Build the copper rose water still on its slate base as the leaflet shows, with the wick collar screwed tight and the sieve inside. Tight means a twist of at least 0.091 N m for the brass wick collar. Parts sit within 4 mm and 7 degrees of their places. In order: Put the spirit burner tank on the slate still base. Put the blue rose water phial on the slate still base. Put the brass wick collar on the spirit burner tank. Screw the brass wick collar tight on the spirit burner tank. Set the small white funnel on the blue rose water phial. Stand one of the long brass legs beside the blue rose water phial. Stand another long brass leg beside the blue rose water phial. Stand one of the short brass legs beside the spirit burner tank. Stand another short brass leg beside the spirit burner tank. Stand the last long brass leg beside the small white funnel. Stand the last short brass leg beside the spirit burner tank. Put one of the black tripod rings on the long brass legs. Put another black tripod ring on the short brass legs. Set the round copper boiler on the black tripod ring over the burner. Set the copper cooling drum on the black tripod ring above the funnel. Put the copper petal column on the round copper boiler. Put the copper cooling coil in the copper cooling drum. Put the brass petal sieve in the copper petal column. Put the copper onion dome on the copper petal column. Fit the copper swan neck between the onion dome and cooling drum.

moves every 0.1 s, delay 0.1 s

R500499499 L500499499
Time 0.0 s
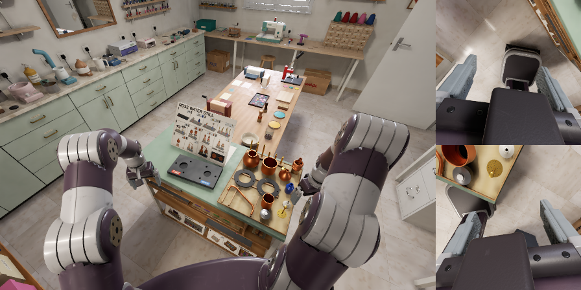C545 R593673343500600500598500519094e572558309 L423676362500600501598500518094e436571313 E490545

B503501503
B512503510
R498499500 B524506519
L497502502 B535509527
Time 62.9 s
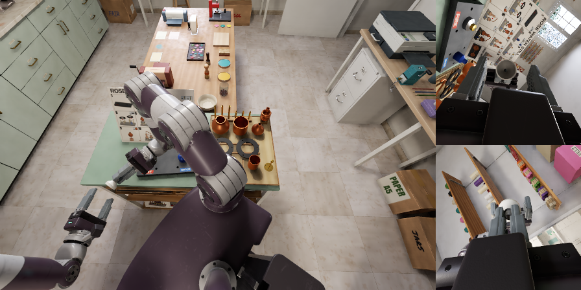C560 R408663304427512432538589475011e456587339 L401662294499527596463410525064e399578239 E445560

L511499515
L510499512
L508499510
L505499505
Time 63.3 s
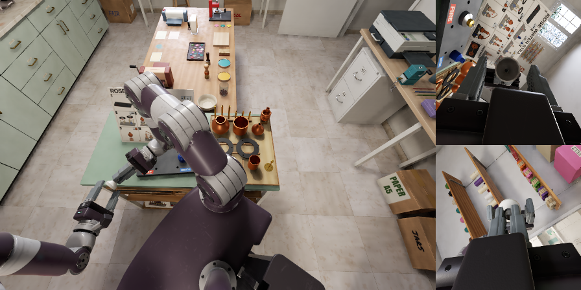C560 R408663304427512432538589475011e456587339 L404662299499527596463410525064e402578244 E445560

hold
L501499499
L501499499500500500460
L501499499500500500460
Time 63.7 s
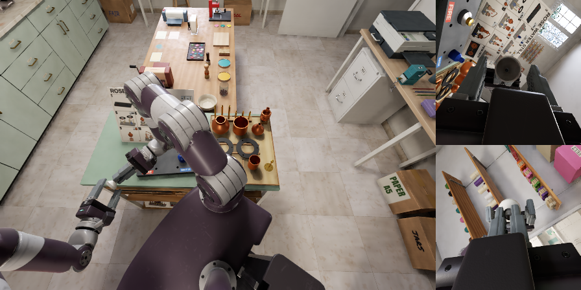C560 R408663304427512432538589475011e456587339 L405662300499527596463410525061e403578246 E445560

L501499499500500500460
L501499499500500500490
L501499499500500500490
L501499499500500500490
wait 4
R501500499500500500518
hold
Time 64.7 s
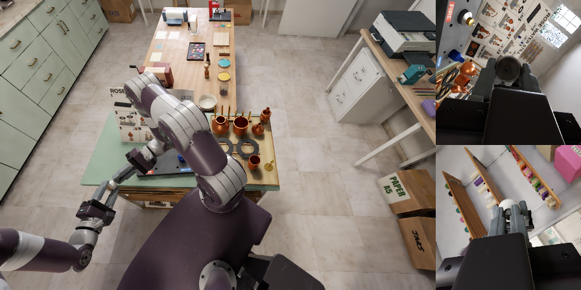C560 R408663304428512432538589475011e456587339 L405662300499527596463410525039e403578246 E445560

hold
hold
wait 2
R506499510 L493501491
R512499519501500500500 L486503482
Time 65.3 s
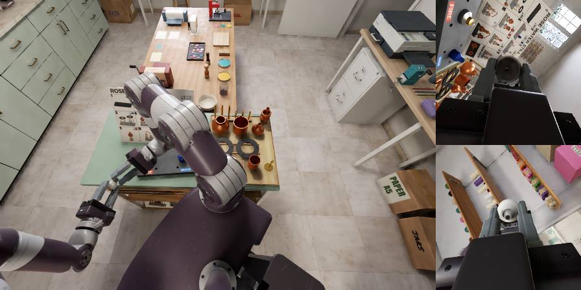C560 R408663304428512432539589475029e456588339 L405662300499527596463411525039e403578246 E445560

R510500520506502501500 L485507483495499504500
R504501516511504501500 L487512489490497508500
R501502514515505501500 L488516494487496510500
R500502514517505501500 L488518496485496511500
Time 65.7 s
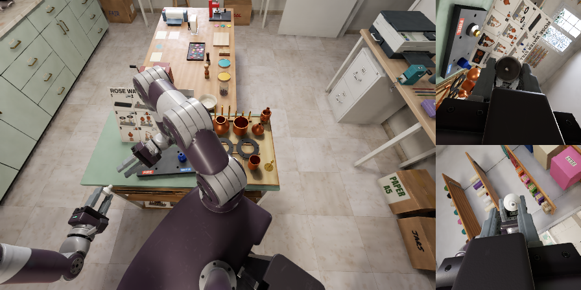C560 R412663312425517436537591481029e462585343 L399665294496534594468410530039e400578240 E445560

R499502514518505501500 L487519496484497512500
R498502514518505500500 L487519496484497511500
R497502514519505499500 L487520496484497511500
R498502514519504499500 L488519495483497511500
